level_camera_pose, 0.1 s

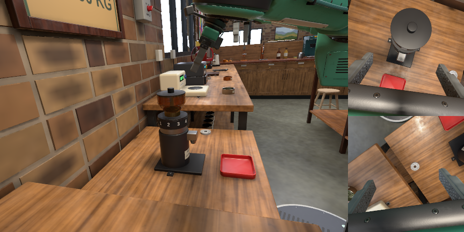R 295 -38 884, 0 100 0, -61 0 -79, 110. L 70 48 659, -44 89 6, 14 0 99, 110. Camera 429, -2 32 95, 100 6 0
R574490471500600500439500421110 L517512415456589506514500599110

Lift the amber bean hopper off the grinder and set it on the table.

L515516416447585508514500599110
